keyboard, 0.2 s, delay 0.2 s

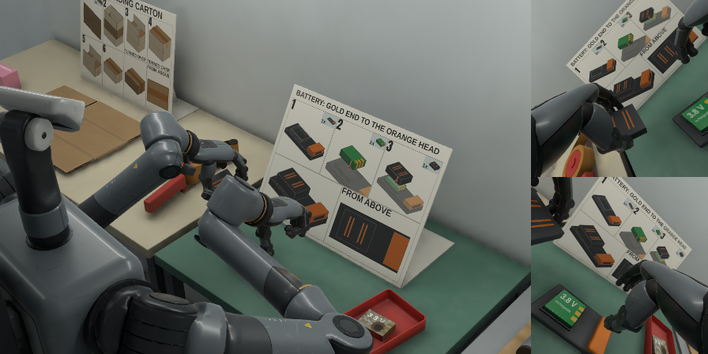R -19 1062 1310, 10 99 9, 73 -14 67, 62, tips 17 8 124, 27 86 125, 6 86 124, -13 41 65. L -141 1036 1465, 8 99 11, -82 13 -55, 52, tips 17 -13 124, 27 -82 125, 6 -82 125, -14 -43 57. Camera 1173, -3 57 82, 100 5 0

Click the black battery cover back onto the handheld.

R> d30 r13 s19 q2 l5 L> d19 f21 s35 k6 q1 l2 x15
